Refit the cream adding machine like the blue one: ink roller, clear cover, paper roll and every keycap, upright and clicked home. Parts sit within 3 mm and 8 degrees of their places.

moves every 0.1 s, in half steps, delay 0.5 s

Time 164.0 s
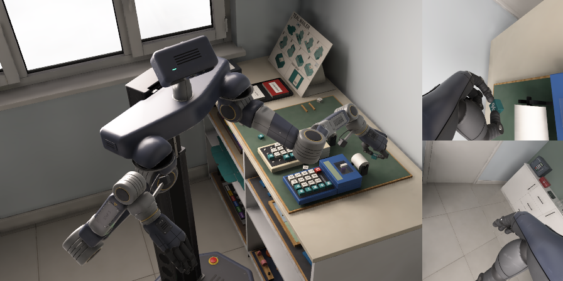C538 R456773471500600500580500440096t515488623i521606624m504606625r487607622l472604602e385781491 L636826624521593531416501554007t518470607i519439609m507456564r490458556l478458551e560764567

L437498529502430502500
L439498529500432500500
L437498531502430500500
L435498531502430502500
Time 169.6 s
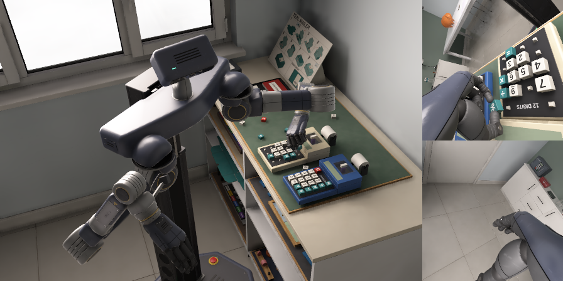C538 R456773471500600500580500440096t515488623i521606624m504606625r487607622l472604602e385781491 L568833649529593476564500577008t517470607i518439609m507455563r490457556l478458551e578749615

L500510498500452498500
L498510500500470498500
L498506500500486500500
hold
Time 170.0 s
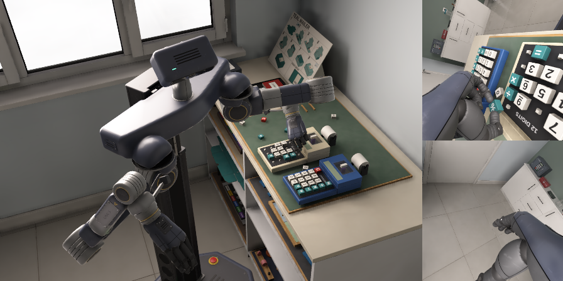C538 R456773471500600500580500440096t515488623i521606624m504606625r487607622l472604602e385781490 L569834649537593495514500599008t517470607i518439609m507455563r490457556l478458551e578743620

hold
hold
L500506502
L500514502
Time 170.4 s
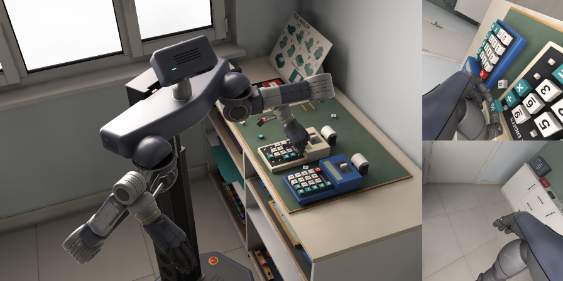C538 R456773471500600500580500440096t515488623i521606624m504606625r487607622l472604602e385781490 L569836649536593511471500596008t517470607i518439609m507455563r490457556l478458551e578742621

L500514502
L500510502
L498508500
L498508500
L498508500
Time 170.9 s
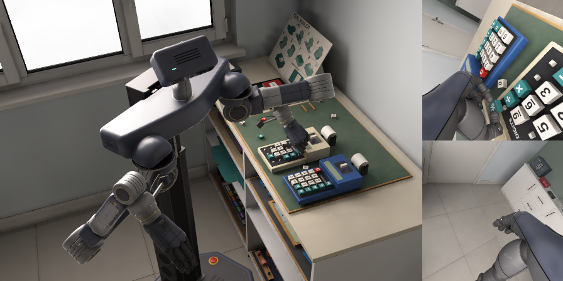C538 R456773471500600500580500440096t515488623i521606624m504606625r487607622l472604602e385781490 L569837649535593512467500594008t517470607i518439609m507455563r490457556l478458551e578742621

L500506502
hold
hold
Lt501495497i502508496
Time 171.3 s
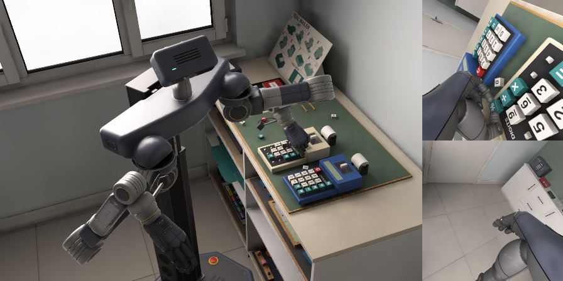C538 R456773471500600500580500440096t515488623i521606624m504606625r487607622l472604602e385781490 L569839649535593512467500594008t517470607i518438609m507455563r490457556l478458551e578744622

L498498502t500498499i500503499
L498494502t500501500i500499500
L498490500t499502500i499498500
L500486500500502500500t499504500i499496500
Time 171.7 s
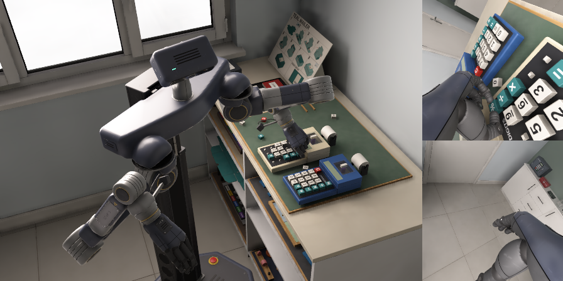C538 R456773471500600500580500440096t515488623i521606624m504606625r487607622l472604602e385781490 L569841649535593512467500594008t517470607i518438609m507455563r490457556l478458551e578745622

L500484502498508502500t499507500i499491499m500501503r500501502l500501501
L500474502498524504500t500506500m500501507r500503503l501503503
L502464502498542506500m500502507r500502506l500501504
L504458502498556510500m500501507r500501504l500501503
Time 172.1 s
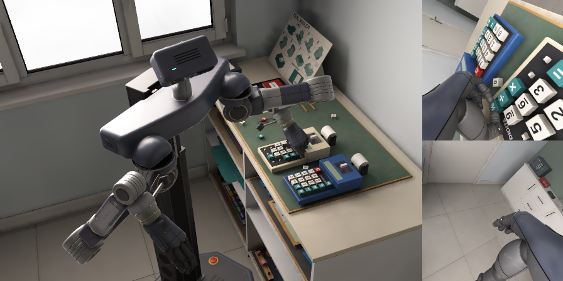C538 R456773471500600500580500440096t515488623i521606624m504606625r487607622l472604602e385781490 L569840649535593512467500594008t517470607i518438609m507455563r490457556l478458551e578745622

L504458502501568512500t500500499m499500505r500500503l500501506
L506458502503574514500r500500502e499496466
L506458500503574514500r500500502e497480468
L506460500505574512500m500500501r500500502e495470466
